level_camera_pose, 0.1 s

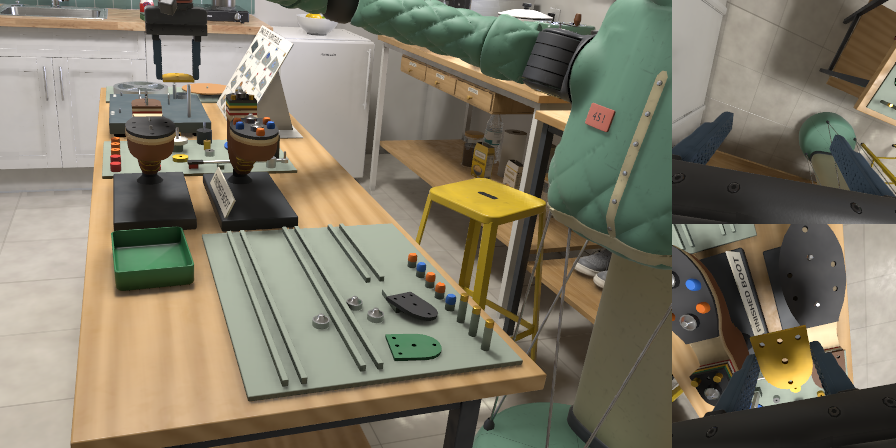R -291 238 1274, 0 100 0, -96 0 -30, 57. L 415 149 461, 0 100 0, -45 0 89, 110. Base. Camera 1306, 3 39 92, 100 -7 0
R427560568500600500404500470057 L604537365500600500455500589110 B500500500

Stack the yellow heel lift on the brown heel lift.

R416562576500600500404500470050
